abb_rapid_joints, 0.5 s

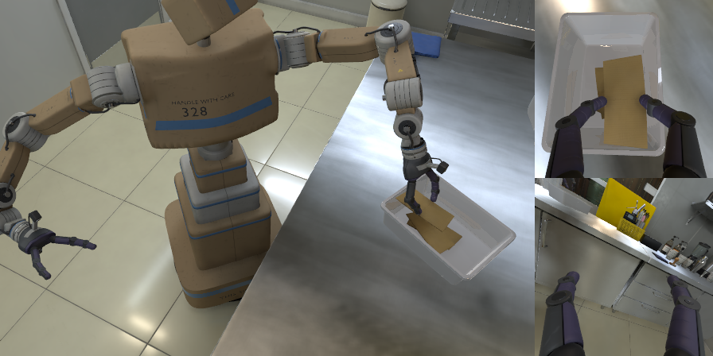R joints -27 60 23 77 -39 59 97, 370 -480 834, 73 68 -7, 64 -65 42, 126, tips 0 -74 146, 0 74 147. L joints 125 44 -123 83 -66 -3 -122, 566 439 926, 48 18 -86, 36 -93 0, 47, tips 0 31 146, 0 -33 146. Torso joints 384. Camera 1054 -179 1809, -61 22 -76, 33 94 1
T_ROB_R: MoveAbsJ [-26.8,60.2,23.4,77.2,-38.7,58.6,97.0], vmax, fine, tool0;
T_ROB_R: g_MoveTo 126.1;
T_ROB_R: Set_thumb [0.0,-74.4,146.1];
T_ROB_R: Set_index [0.0,73.6,146.7];
T_ROB_L: MoveAbsJ [124.8,44.1,-122.6,82.6,-65.7,-3.0,-122.4], vmax, fine, tool0;
T_ROB_L: g_MoveTo 47.3;
T_ROB_L: Set_thumb [0.0,30.9,145.8];
T_ROB_L: Set_index [0.0,-32.9,146.4];
Set_torso [384.3];

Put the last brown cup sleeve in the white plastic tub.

T_ROB_R: MoveAbsJ [-26.9,60.1,23.4,77.2,-38.7,58.6,97.0], vmax, fine, tool0;
T_ROB_L: MoveAbsJ [111.5,48.9,-120.9,75.2,-53.8,-7.3,-134.6], vmax, fine, tool0;
T_ROB_L: g_MoveTo 32.7;
T_ROB_L: Set_thumb [0.0,14.4,141.6];
T_ROB_L: Set_index [0.0,-7.9,139.5];
